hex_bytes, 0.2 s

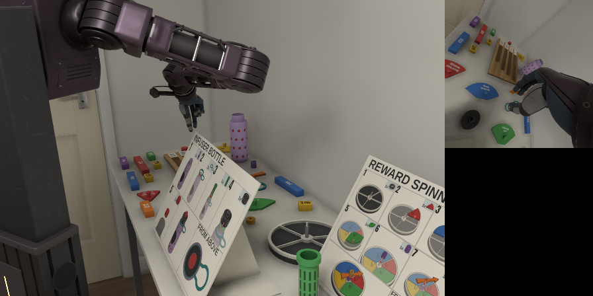R -111 340 1272, 13 99 -1, 8 0 100, 23, tips 13 21 104, 20 57 105, 5 58 105, -8 34 56, -18 32 50. Base. Camera 596, -2 31 95, 100 5 0

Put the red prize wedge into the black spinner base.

9D991C9D07FD7B27FDB53800800800800800800800800800800800800800800800800800800
